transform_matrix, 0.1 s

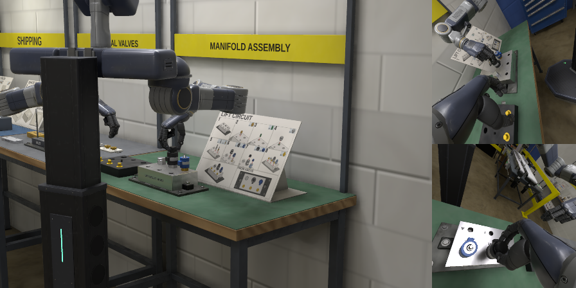R 481 26 145, 0 -1 -100, -69 72 0, 24, tips 15 27 124, 23 65 125, 6 67 125, -9 40 58, -21 39 53. L 433 307 180, 0 0 -100, -12 99 0, 50, tips 15 -14 125, 24 -79 125, 7 -79 125, -10 -40 66, -22 -39 60. Base. Camera -1443 -1138 571, 88 45 -18, 45 -89 0
right matrix: -0.723 -0.690 -0.001 0.481 -0.690 0.723 -0.006 0.026 0.005 -0.004 -1.000 0.145; gripper: 0.024; thumb: 0.015 0.027 0.124; index: 0.023 0.065 0.125; middle: 0.006 0.067 0.125; ring: -0.009 0.040 0.058; little: -0.021 0.039 0.053
left matrix: -0.993 -0.119 0.001 0.433 -0.119 0.993 -0.004 0.307 0.000 -0.004 -1.000 0.180; gripper: 0.050; thumb: 0.015 -0.014 0.125; index: 0.024 -0.079 0.125; middle: 0.007 -0.079 0.125; ring: -0.010 -0.040 0.066; little: -0.022 -0.039 0.060
base: 0.000 0.000 0.000

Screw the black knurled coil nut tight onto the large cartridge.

right matrix: -0.958 -0.287 0.004 0.481 -0.287 0.958 -0.004 0.026 -0.003 -0.005 -1.000 0.144; gripper: 0.009; thumb: 0.016 0.039 0.121; index: 0.023 0.060 0.123; middle: 0.006 0.061 0.123; ring: -0.009 0.041 0.057; little: -0.021 0.040 0.052
left matrix: -0.993 -0.119 0.001 0.433 -0.119 0.993 -0.003 0.307 0.000 -0.003 -1.000 0.180; little: -0.021 -0.039 0.060
